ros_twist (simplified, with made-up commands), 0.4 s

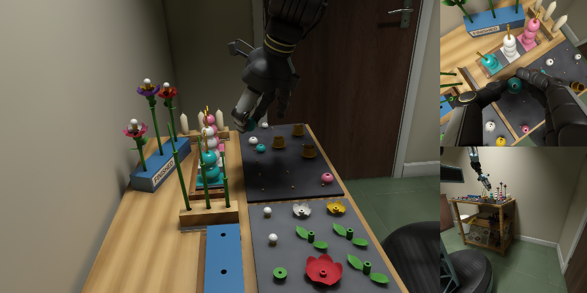R 675 224 957, 37 -18 -91, -43 -90 0, 27, tips 0 -24 175, 30 13 175, 0 26 179, -30 99 174. Base. Camera 573 910 1252, 22 -86 -46, -97 -20 -10

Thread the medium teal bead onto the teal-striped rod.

twist: {linear: {x: 0.123, y: 0.100, z: 0.089}, angular: {x: 0.00, y: 0.00, z: 0.00}}
gripper: {position: 0.012}
thumb: {thumb_x: 0.000, thumb_y: 0.000, thumb_z: 0.000}
index: {index_x: 0.000, index_y: 0.000, index_z: 0.000}
middle: {middle_x: 0.000, middle_y: -0.005, middle_z: 0.000}
ring: {ring_x: 0.000, ring_y: -0.005, ring_z: 0.001}
cmd_vel: {linear: {x: 0.000, y: 0.000}, angular: {z: 0.000}}
